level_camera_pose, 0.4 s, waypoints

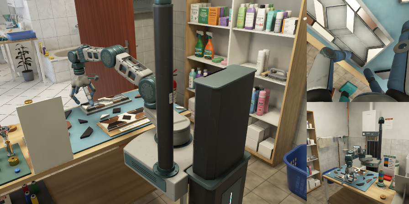R -423 602 1365, 2 100 -3, -82 0 -57, 51, tips 0 -35 157, 124 0 138, 0 35 158, -123 0 139. Base. Camera 1510, -1 42 91, 100 3 0
R394651591502600497418500443051t500500500i500500500m500500500r500500500 B500500500

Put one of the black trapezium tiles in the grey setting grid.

R386647581501600498406500466041t500505500m500495499r499500499
